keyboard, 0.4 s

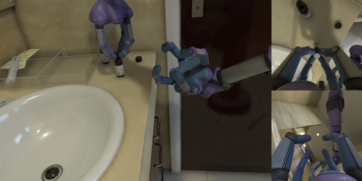R 67 252 533, -52 -64 -56, -19 -55 81, 60, tips 0 -40 179, 40 0 179, 0 40 179, -40 0 178. L -95 272 690, 0 100 1, 53 -1 85, 18, tips 0 19 177, 19 -1 177, 1 -18 177, -18 1 177. Camera 1161, -6 53 85, 99 11 0

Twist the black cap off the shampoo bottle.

L> d1 r9 s1 x15
